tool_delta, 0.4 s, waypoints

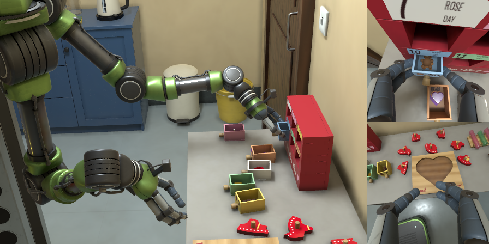R -54 719 839, 64 76 -4, -6 0 -100, 32, tips 0 -25 145, 12 24 146, -12 24 146. L 282 819 1351, 69 72 -1, -2 1 -100, 50, tips 0 33 145, 12 -34 146, -12 -34 147. Base. Camera 920, -3 50 87, 100 6 0

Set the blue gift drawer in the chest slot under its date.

R500500500500500500501t500499500i500500500m500500500 L500500500500500500508t500504500i500495500m500495500 B500500500
